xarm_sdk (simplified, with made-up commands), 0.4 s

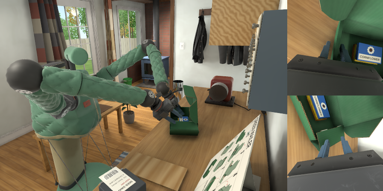R 787 -239 111, 69 33 -64, 68 1 74, 37. L 803 14 34, 61 7 -79, 12 -99 0, 32. Base. Camera 853 -1141 570, -24 91 -34, 97 25 -4
right.set_servo_cartesian([786.6, -238.7, 111.2, 131.1, -12.5, 105.1])
right.set_gripper_position(286)
left.set_servo_cartesian([803.4, 13.8, 33.9, 179.9, -37.9, 7.0])
left.set_gripper_position(243)
base.move(0.0, 0.0, 0.0)

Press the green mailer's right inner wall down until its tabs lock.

right.set_servo_cartesian([796.5, -243.5, 103.1, 130.9, 6.4, 129.6])
right.set_gripper_position(341)
left.set_servo_cartesian([803.7, 14.5, 24.6, 179.9, -37.7, 6.9])
left.set_gripper_position(50)
base.move(0.1, 0.1, 0.0)
